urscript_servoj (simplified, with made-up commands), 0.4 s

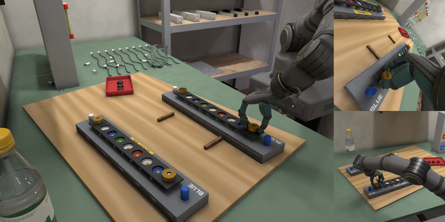R joints -64 52 -38 66 -6 80 108, 484 252 69, 0 0 -100, 32 -95 0, 26, tips 13 18 105, 19 57 106, 3 57 105. Torso joints 462. Base. Camera 911 654 411, -38 -80 -47, -90 44 -3
servoj([-1.1119, 0.9145, -0.6573, 1.1515, -0.1089, 1.3985, 1.8935])
rq_move(171)
set_thumb([0.013, 0.018, 0.105])
set_index([0.019, 0.057, 0.106])
set_middle([0.003, 0.057, 0.105])
set_torso([0.462])
set_base([0.000, 0.000, 0.0000])

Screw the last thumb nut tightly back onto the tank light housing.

servoj([-1.1913, 0.5261, -0.6012, 1.7466, -0.4214, 0.6116, 1.3012])
rq_move(149)
set_thumb([0.013, 0.016, 0.105])
set_index([0.018, 0.062, 0.105])
set_middle([0.003, 0.061, 0.105])
set_base([0.000, 0.000, -0.0001])
